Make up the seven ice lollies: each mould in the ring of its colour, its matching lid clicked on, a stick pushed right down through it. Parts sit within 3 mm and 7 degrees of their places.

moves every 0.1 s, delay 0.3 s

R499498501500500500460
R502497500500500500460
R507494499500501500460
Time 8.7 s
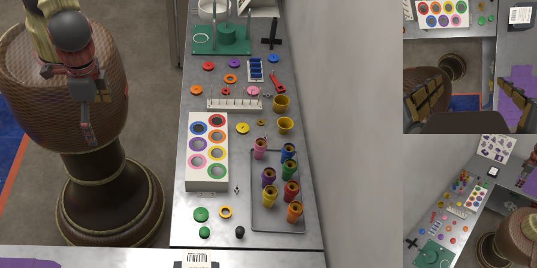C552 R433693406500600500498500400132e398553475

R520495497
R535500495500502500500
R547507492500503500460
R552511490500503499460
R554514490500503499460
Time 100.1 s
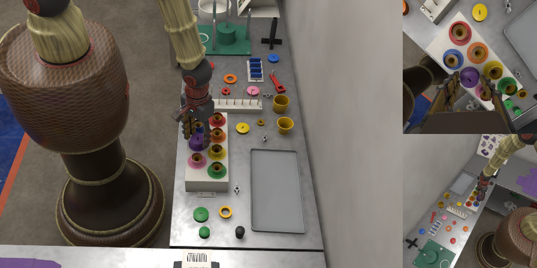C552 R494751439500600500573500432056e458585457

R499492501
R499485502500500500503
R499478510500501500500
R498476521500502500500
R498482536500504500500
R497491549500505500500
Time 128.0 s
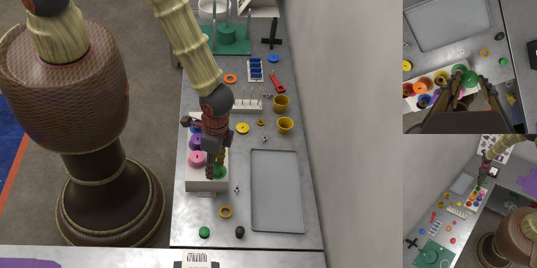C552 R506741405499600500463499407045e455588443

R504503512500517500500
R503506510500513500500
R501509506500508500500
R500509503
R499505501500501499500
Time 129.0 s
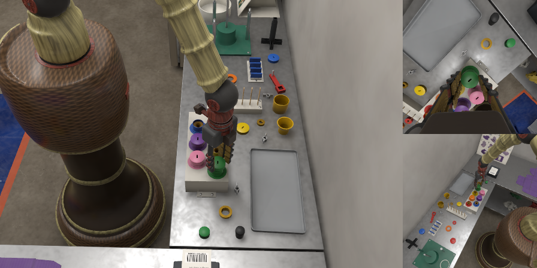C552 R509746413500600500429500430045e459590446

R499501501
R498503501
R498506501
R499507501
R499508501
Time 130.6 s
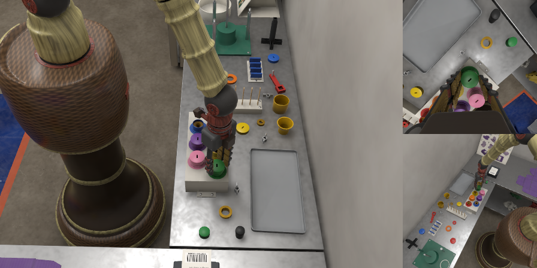C552 R508750413499600500429499430045e461593445

R499492501
R499493501
hold
R499497501
hold
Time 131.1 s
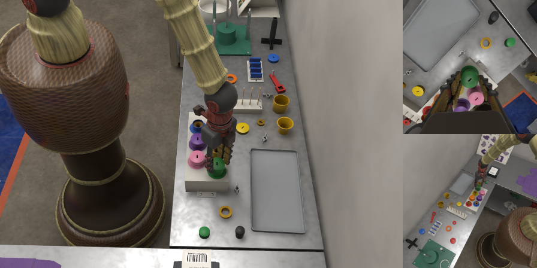C552 R509747413499600500429499430045e460591445

R499497501
hold
hold
R499501501
R499503501500500499500
R499505501
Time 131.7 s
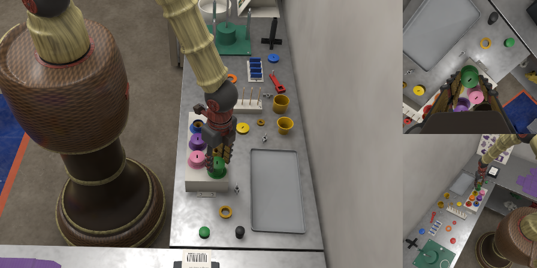C552 R509746413499600500429499430045e459590446

R500505501
R500504501
R499503501
R499502501
hold
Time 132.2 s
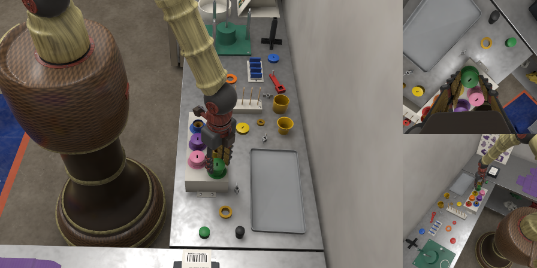C552 R509748413500600500429500430045e460592445

R499499501
hold
R499499501
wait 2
R499501501
R499502501
R499504501
R499505501
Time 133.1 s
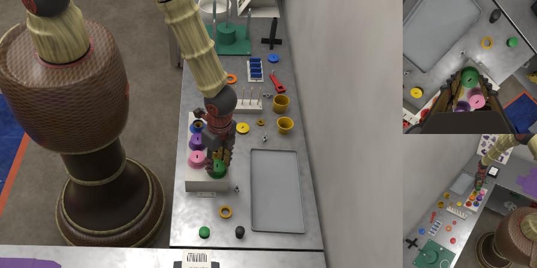C552 R509750413500600500429500430045e461593445

R499506501
R499506501
R499507501
hold
hold
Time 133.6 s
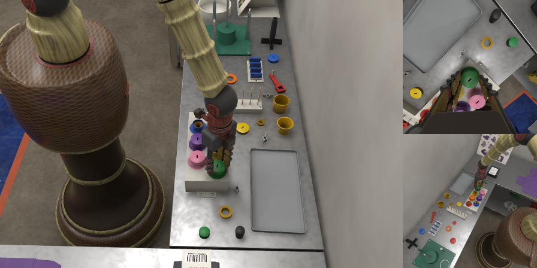C552 R509751413499600499428499430045e461594444

R499505501
R499502501500500499511
R498501501
R498499501
hold
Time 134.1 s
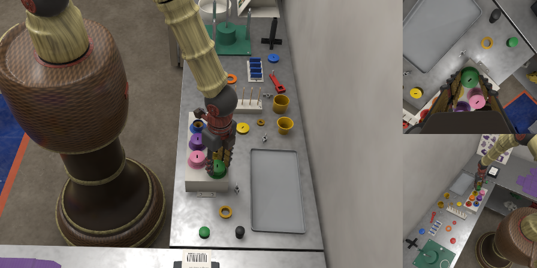C552 R509751413500600499428499430045e462594444

hold
hold
hold
hold
hold
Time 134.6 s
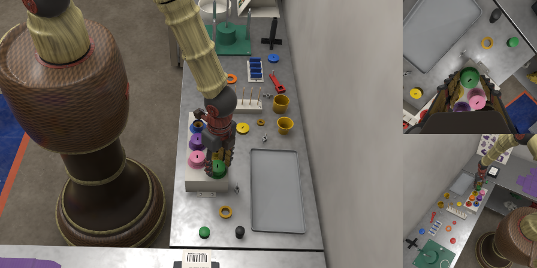C552 R509751413500600500428500430057e461593444

R499492501
R500484502500500500503
R504476511
R508473524
R514476538500501500500
R518481548
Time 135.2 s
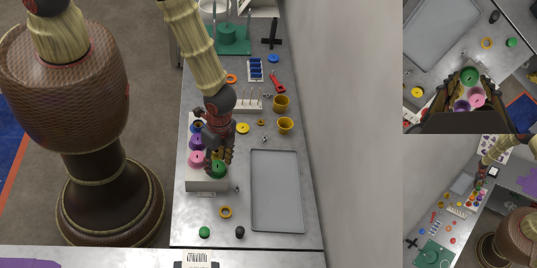C552 R509748413500600499428500430056e460591445

R520488553501502501500
R521491554501502500500
R522493553
R521494554500501500500
R521495554500502500500
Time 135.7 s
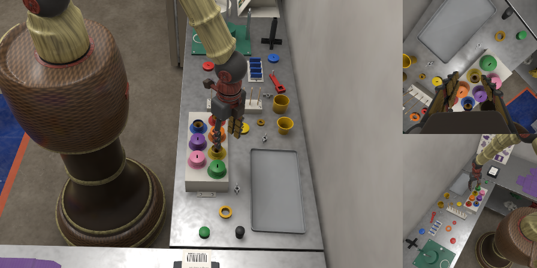C552 R517738432500600499427499431059e461584459

R521496554501502500500
R521497554501502499500
R521498554
R520499554501501500500
R520499553501502500500
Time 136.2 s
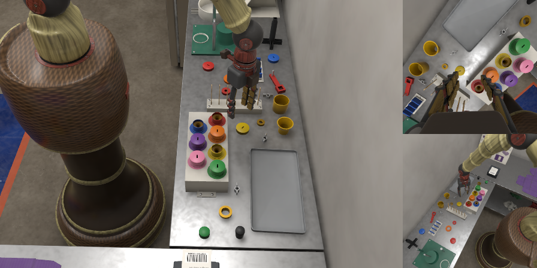C552 R529736460499600499425499434059e466583474

R522499553
R522499553501502499500
R521500552
R520501552
R521502552501501499500
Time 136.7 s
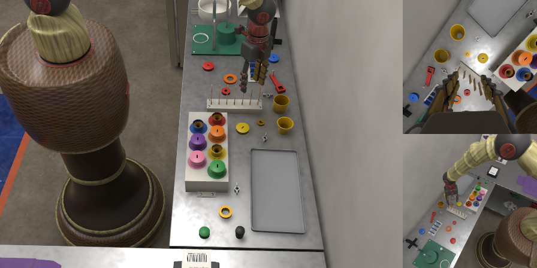C552 R541736488499600499423499436059e472587490

R521504552501502499500
R520506551501502500500
R521506551501502500500
R520508551
R520511551501502499500
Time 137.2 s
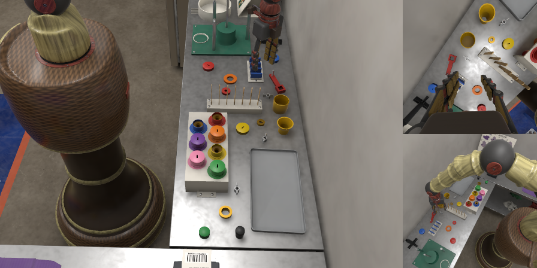C552 R553737515500600499422499438059e478595505

R519515550
R519519548501501499500
R518526544501501499500
R515533537
R510535526501501499500
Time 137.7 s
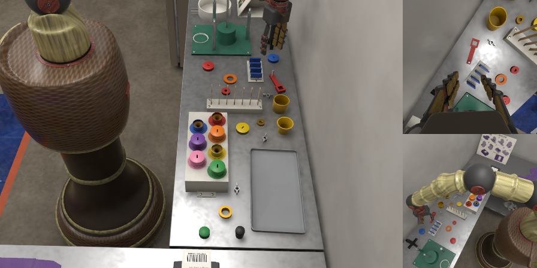C552 R565743543499600499420499441059e485609519

R505533515
R502524505
R500514500
R500504499
hold
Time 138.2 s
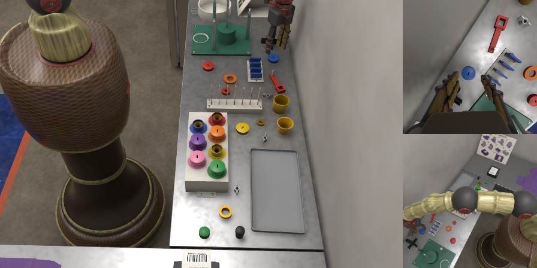C552 R572760560499600499419498442059e490632529

R499499499
hold
hold
hold
R498497497
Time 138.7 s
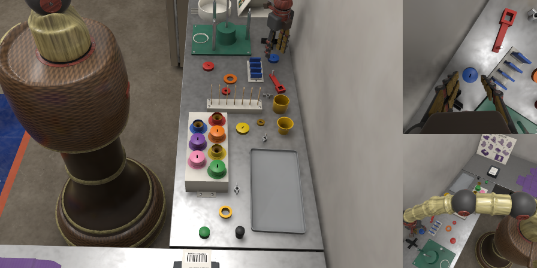C552 R573764561500600500419500442059e491635530

R498497496
hold
hold
hold
R499502499
